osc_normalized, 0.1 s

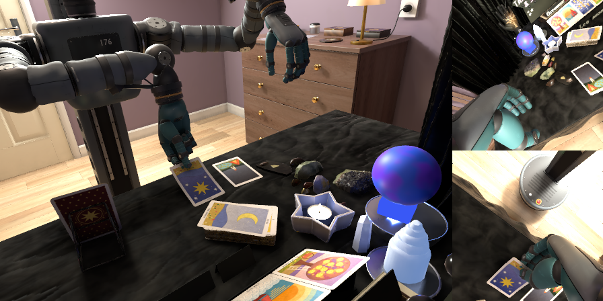R 436 50 38, 77 0 -64, -64 0 -77, 0, tips 15 40 124, 24 53 125, 6 52 126, -9 41 61, -21 40 55. L 420 340 172, -14 0 -99, -99 0 14, 40, tips 15 -19 124, 21 -74 125, 4 -74 125, -12 -75 122, -28 -77 109. Camera 950 -179 346, -75 49 -46, 58 81 -7

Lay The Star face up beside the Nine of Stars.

[-0.006, 0.000, -0.016, 0.000, 0.000, 0.000, 1.00, -0.001, -0.014, 0.005, 0.000, 0.000, 0.000, 0.001, 0.006, 0.006, 0.000, 0.000, 0.000, 0.000, 0.000, 0.000, 0.000, 0.000, 0.000, 0.000, 0.000, 0.000, 0.18, 0.000, 0.000, 0.000, 0.000, 0.000, 0.000, 0.000, 0.000, 0.000, 0.000, 0.000, 0.000, 0.000, 0.000, 0.000]
